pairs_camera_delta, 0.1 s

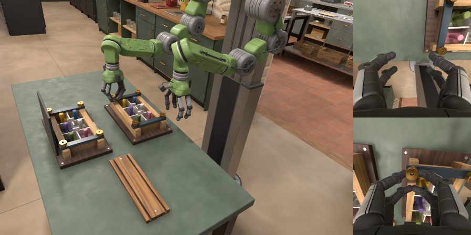R -302 -98 1207, -9 83 55, 76 -30 57, 18, tips 18 -17 146, 18 18 146, -18 5 143, -18 -6 142. L 1 -25 1018, -9 83 55, -51 -52 68, 69, tips 18 43 147, 18 -43 146, -18 -42 146, -18 42 147. Base. Camera 697, 9 -83 -55

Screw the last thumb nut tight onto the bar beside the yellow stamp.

R: position x=-9 y=+1 z=-4 rotation rx=-2.6 ry=+25.3 rz=+16.7 grip=-15 thumb thumb_x=+0 thumb_y=+17 thumb_z=-7 index index_x=+0 index_y=-23 index_z=-10 middle middle_x=+0 middle_y=-10 middle_z=-5 ring ring_x=+0 ring_y=+11 ring_z=-5 | L: position x=+11 y=+8 z=-25 rotation rx=+0.0 ry=-4.0 rz=-3.0 grip=+1 thumb thumb_x=+0 thumb_y=+0 thumb_z=+0 index index_x=+0 index_y=+0 index_z=+0 middle middle_x=+0 middle_y=+0 middle_z=+0 ring ring_x=+0 ring_y=+0 ring_z=+0 | base forward=+0 left=+0 turn_left=+0.0
